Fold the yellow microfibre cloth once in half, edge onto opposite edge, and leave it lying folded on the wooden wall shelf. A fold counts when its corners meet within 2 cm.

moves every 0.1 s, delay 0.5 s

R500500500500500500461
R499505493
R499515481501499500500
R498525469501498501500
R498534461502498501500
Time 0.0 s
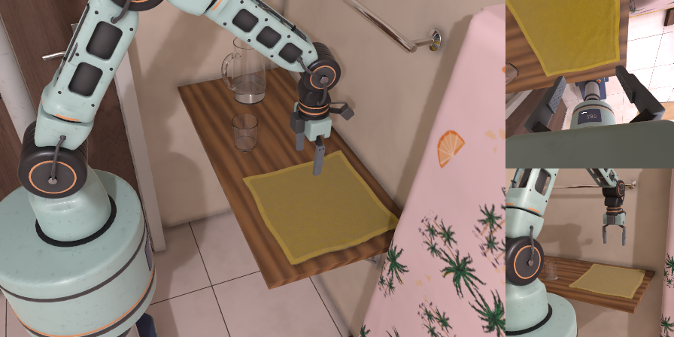C543 R530680453500600500534500406080e452567439

R498541459502498501500
R498547460502498500500
R497554462501498500500
R498559467501498500500
R498561472
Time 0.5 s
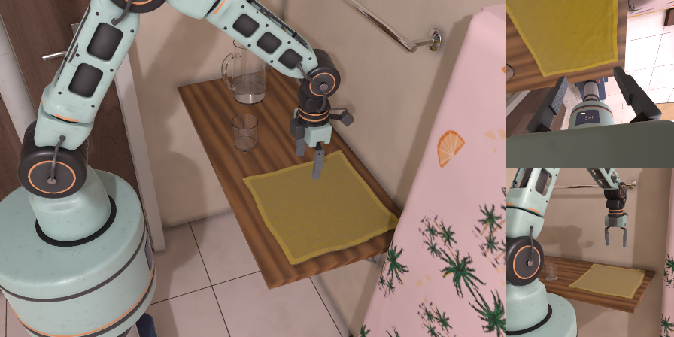C543 R530683449500600501535501406062e454568438

R498562477
R498557483
R498550488
R499539493
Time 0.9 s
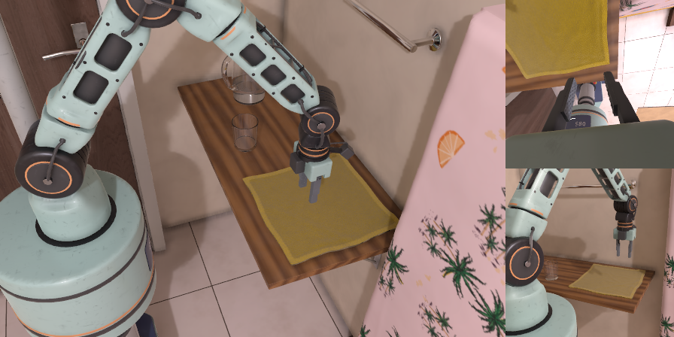C543 R529699436499600503537503407041e463574432

R499527495
R500517498
R500509499
hold
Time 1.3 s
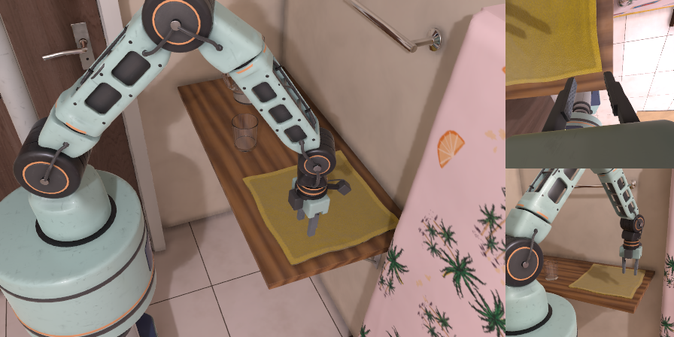C543 R529715429499600503538503408041e471580429

hold
hold
R500502500
R500512500
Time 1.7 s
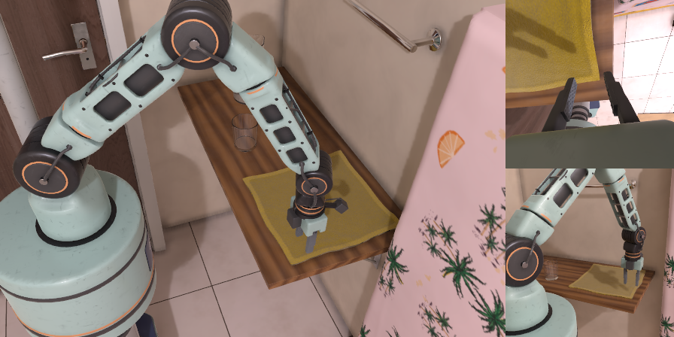C543 R528725428499600503538503408041e477586427

R501523499
R501531499
R501533499
R500527500
R500520500
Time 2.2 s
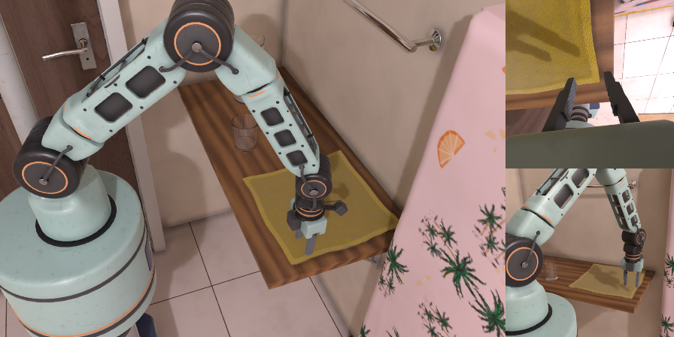C543 R528726427499600503538503408041e477587427

R499512500
hold
R500505500500500500500
hold
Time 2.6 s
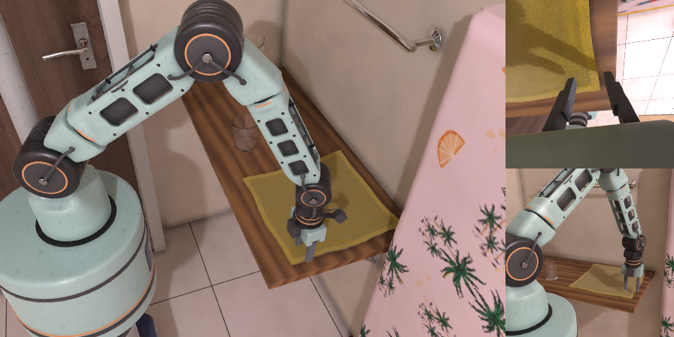C543 R529734427499600503538503408041e481592427

hold
R499505501499500500493
R498505503499500500484
R497506505
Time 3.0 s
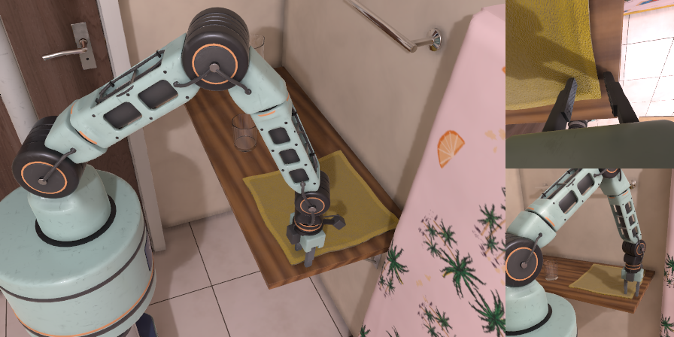C543 R529738427499600503538504408040e484595426

R497507506499500500478
R497505506
R497504506500500500492
R496505507500500500492
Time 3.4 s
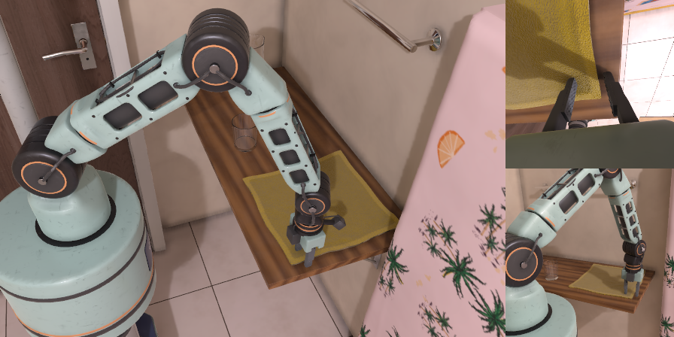C543 R529738428498600504538504408040e484595426

R497505506
R497503505
R497501505
R496493506499500500500
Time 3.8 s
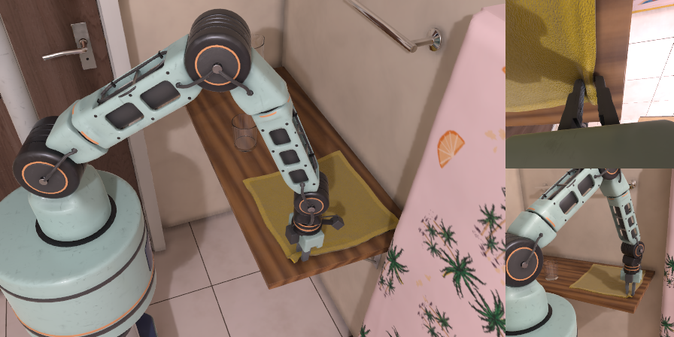C543 R528740429499600503538504408016e484596427

R495483509498500499500
R493470514497500499500
R492459519497500498500
R489454525496500498500
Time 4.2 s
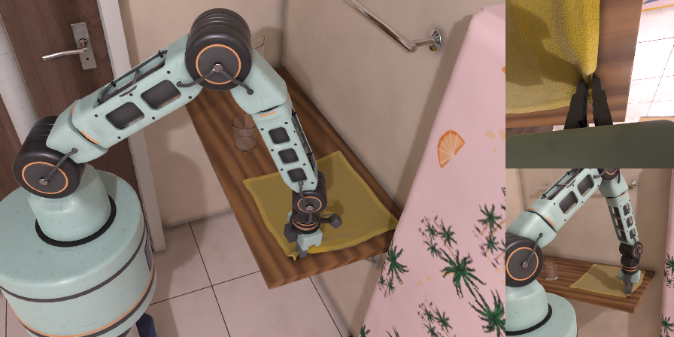C543 R527740431499600503538503408007e484596428

R487452530496500498500
R484454535495500499500
R483458538495500499500
R483466538496500499500
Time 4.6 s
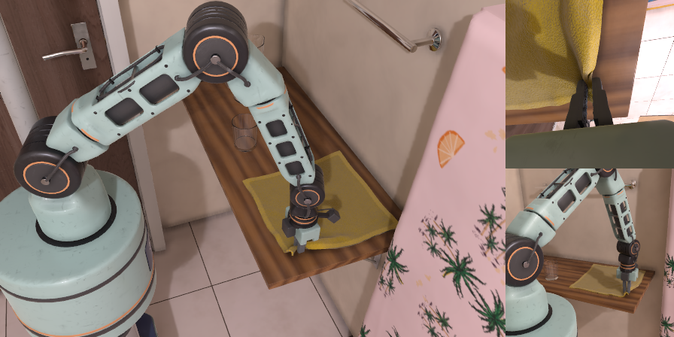C543 R526735433500600501538501408008e480591433

R485474535496500498500
R488482528
R491488520
R494493512499500500500
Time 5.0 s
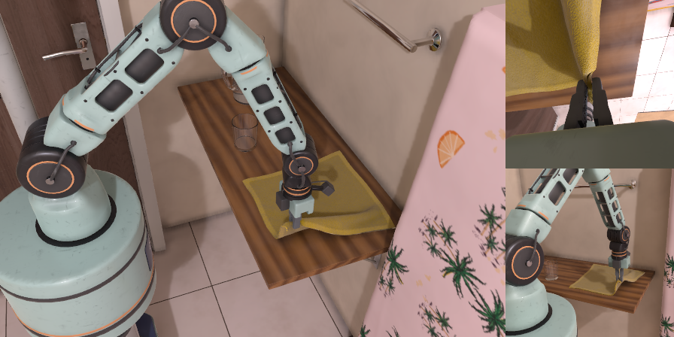C543 R523723441501600498538497408008e472583440

hold
hold
hold
hold
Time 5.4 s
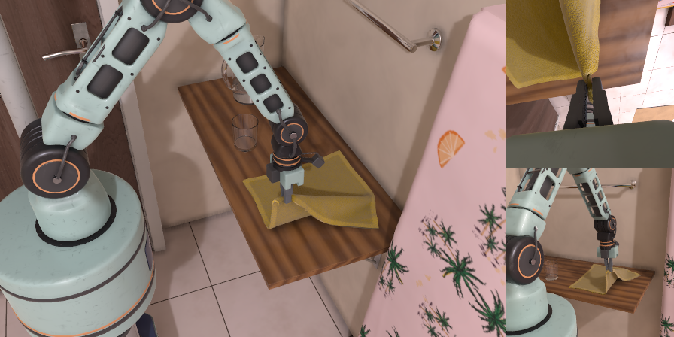C543 R518714452503600493538493408008e463576450

R493497515498500499500
R486496531497499499500
R479499547495499498500
R475506554494499498500
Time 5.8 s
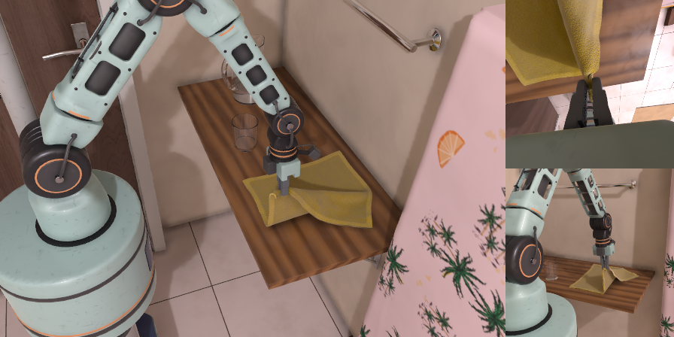C543 R517712455503600493538492408008e461575452

R475517554494499497500
R476527552494499497500
R479534546495499497500
R482538539495499498500
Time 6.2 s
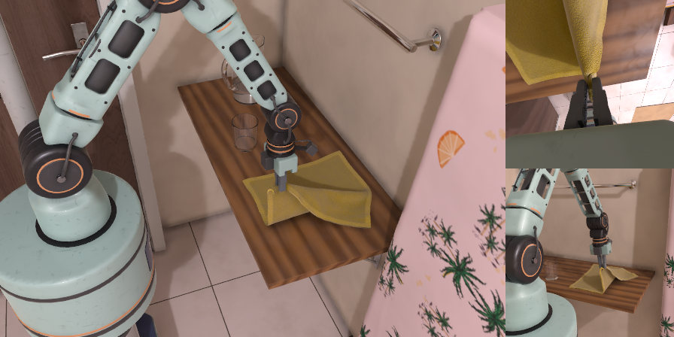C543 R515712460504600491538490408008e459575454

R486538531496500498500
R488536524496500498500
R492532518
R493528514498500499500
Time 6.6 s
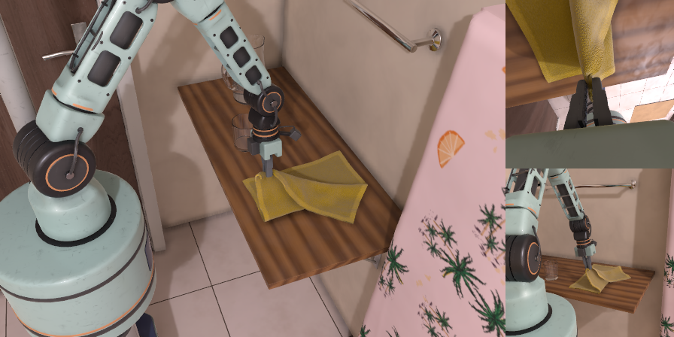C543 R508717475506599485539483409008e454577468

R495524510498500499500
R496519508498499499518
R497511506
R498504503
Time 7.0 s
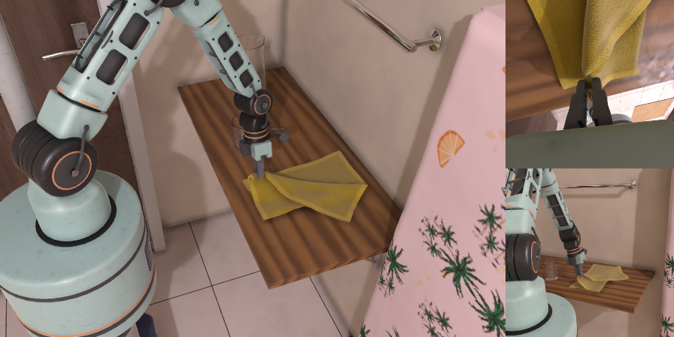C543 R503728485508598480539478410008e453586482

hold
hold
hold
R500499500
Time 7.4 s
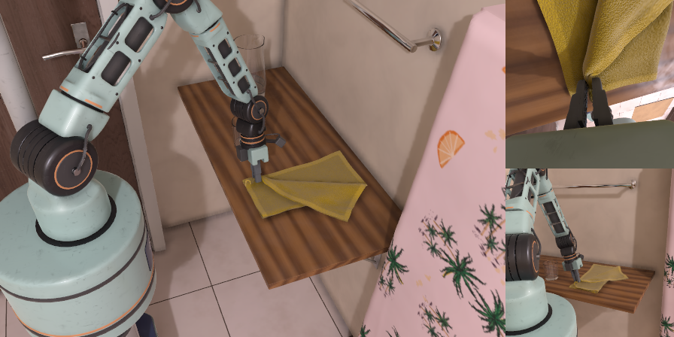C543 R502735488509597478539476411007e453593489

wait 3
R499488502
R500477502501501500516
R508469497502506500500
R519469488504512500500
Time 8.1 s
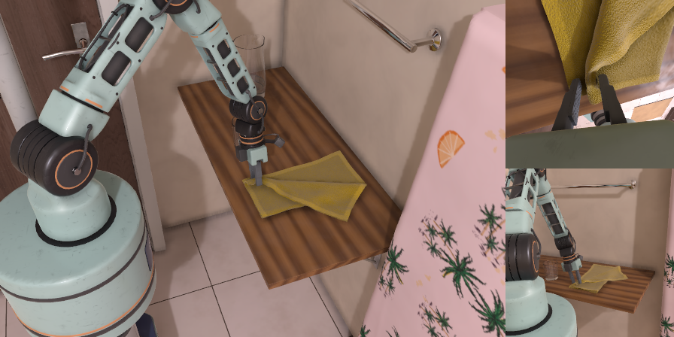C543 R502736489510597478539476411026e453594491

R532476480505519500500
R539484475506523499500
R543491473507525499500
R545496472507526499500
R546498472507526499500
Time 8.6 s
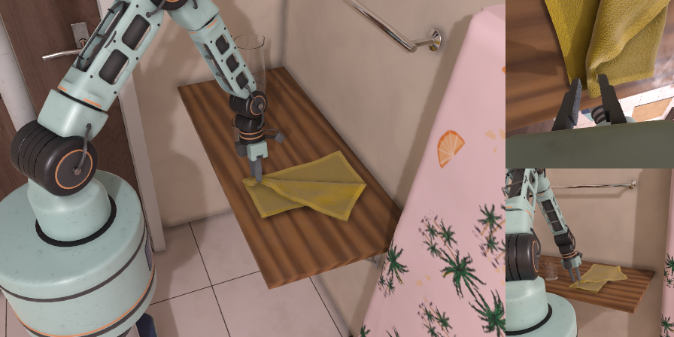C543 R502731489510597478538476411027e451590489

R546499471507526499500
R546499471507526499500
R546500471507526499500
R546500471507527499500
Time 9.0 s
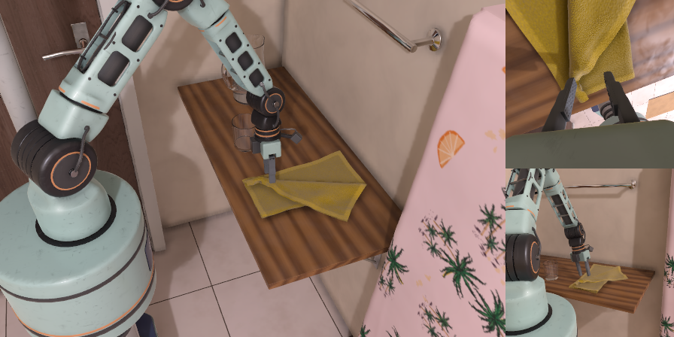C543 R512725483506598482518481404042e457588481

R547501472508527499500
R547503472508527499500
R546506472508526499500
R543508474507524499500
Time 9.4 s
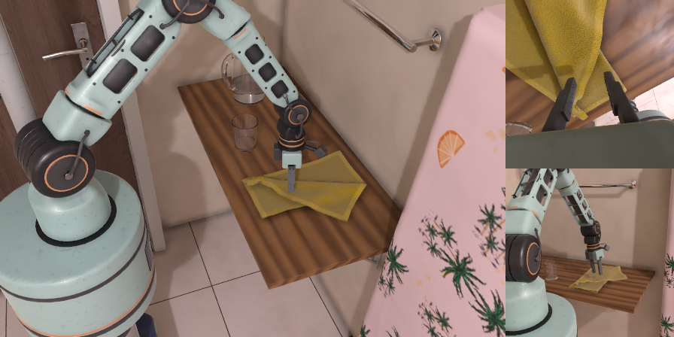C543 R527725474502599489488489401042e468592471

R537508477506521499500
R528507483504515499500
R519505488503511499500
R511503494
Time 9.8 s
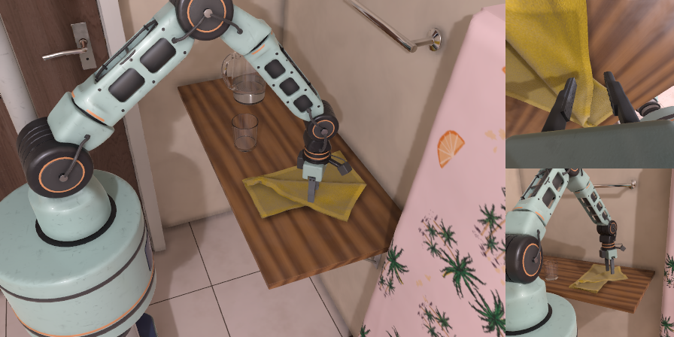C543 R541725465501600496461497408042e477597463

R506501496
hold
hold
hold
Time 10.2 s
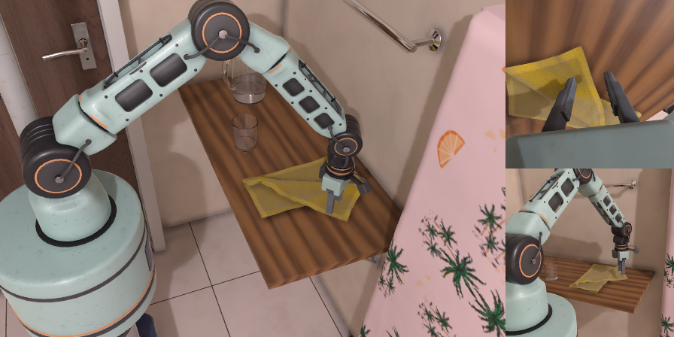C543 R552727459501600502444502417042e482602458

R499503505500495500500
R499507511500490500500
R498513515500486500500
R498518515500486500500e504512507
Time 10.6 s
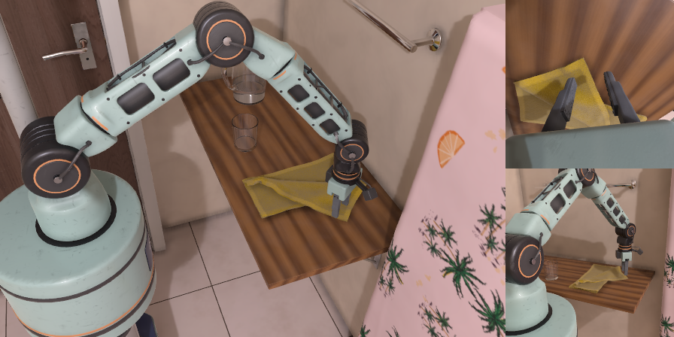C543 R554728457502600503439504420042e484604457

R498520511500489500500
R499521506
R499519502
R500515501500499500491
R501511502
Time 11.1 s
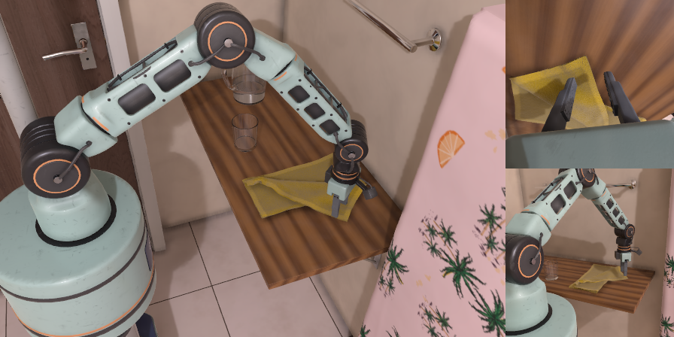C543 R554731460502600503447503415042e485606458

R502508504500500500483
R502506505
R503506506500500500484
R503504506
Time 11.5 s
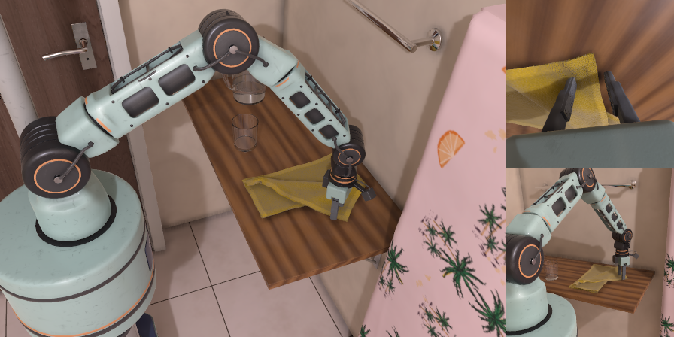C543 R554737462501600503454503412042e487610459

R503505506500500500492
R503505506500500500492
R503504506
hold
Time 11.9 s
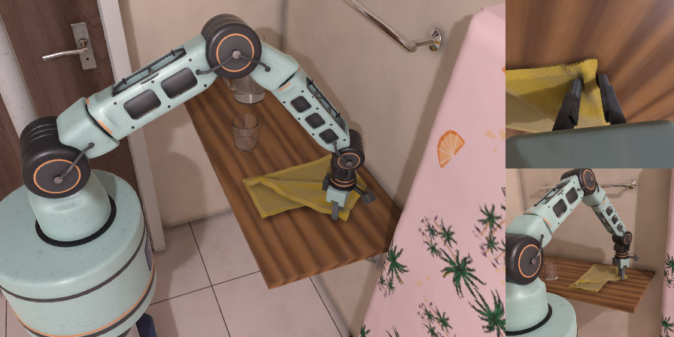C543 R554739463501600503454503411024e487611459

R501500504
R498491506498495500500
R496480512496490500500
R494469520494484499500
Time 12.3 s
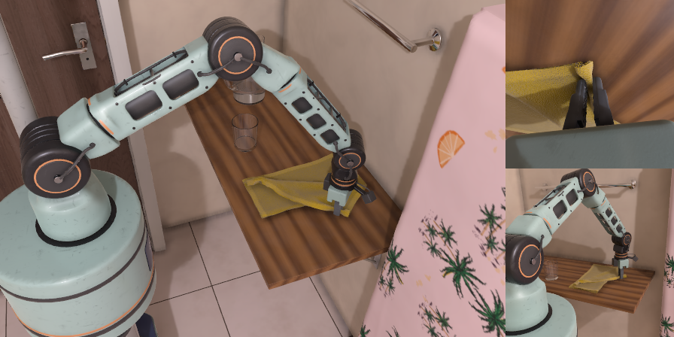C543 R555740465501600503454504411009e488613460

R493462526494481499500
R494464530494481499500
R495470531494482500500
R496478526495486500500
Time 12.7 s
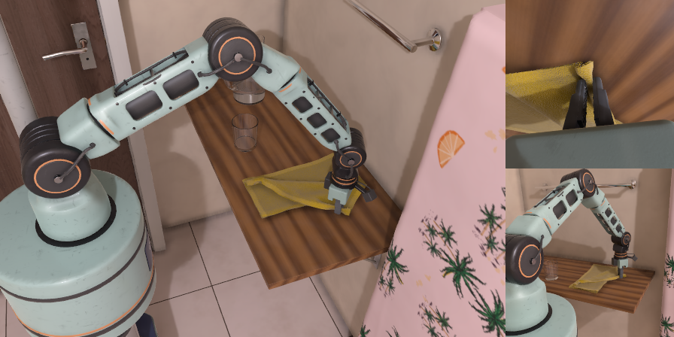C543 R556740466501600503454503411009e488613461

R498486519497490500500
R498492511
R499495506499497500500
hold
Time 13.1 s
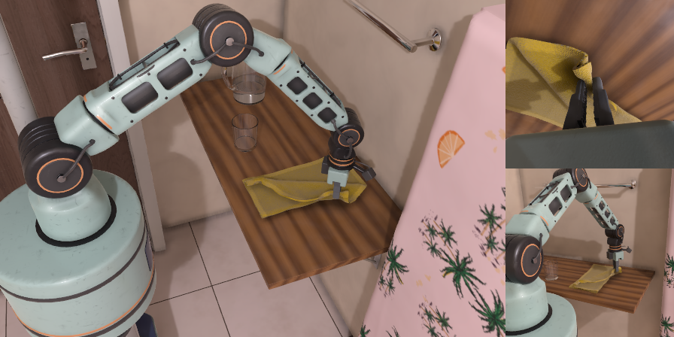C543 R554731473502600498470498405009e482608466

hold
hold
hold
R500496515498494499500
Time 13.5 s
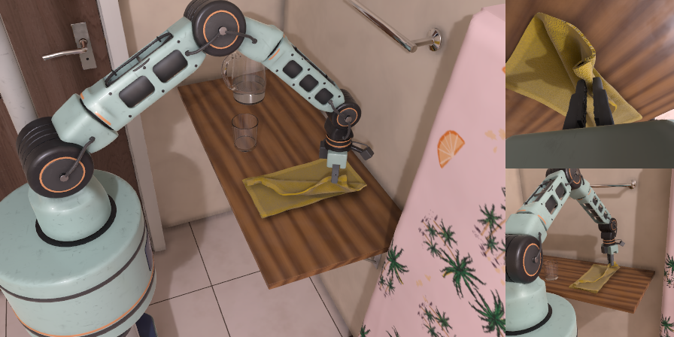C543 R553725479503600494483494402009e479606471

R500492531496487499500
R501493547494481498500
R503497555493478498500
R505507556493477498500
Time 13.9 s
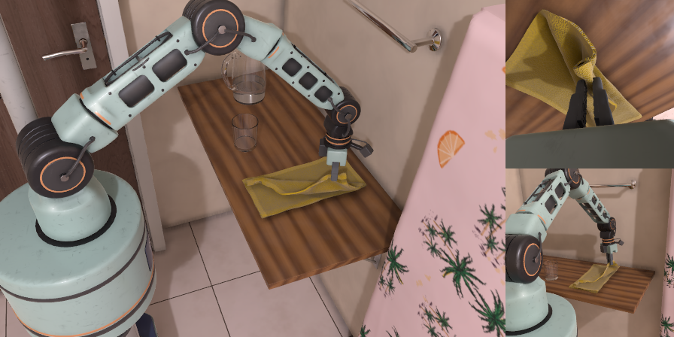C543 R553725480503600493484494402009e479605471

R507514556493476498500
R507522551493478498500
R508525544493479498500
R508526535494482498495
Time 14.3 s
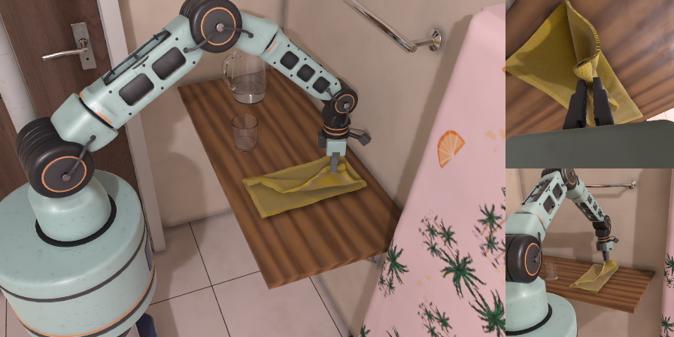C543 R553723489505599490496490401009e477606475

R507524527495484498500
R506521520497488498500
R505517514498490498519
R503510509
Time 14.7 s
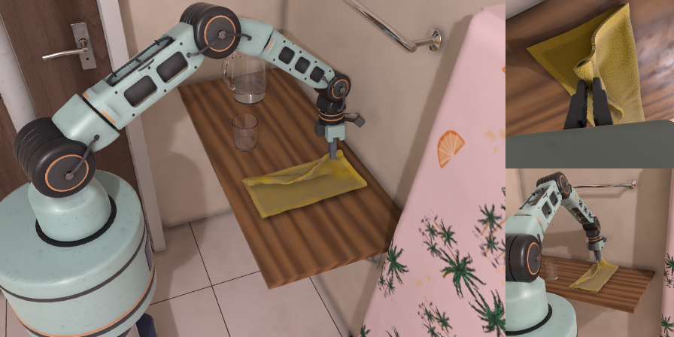C543 R555727505510598484519482403008e476615484

R501503505499496500500
hold
hold
hold
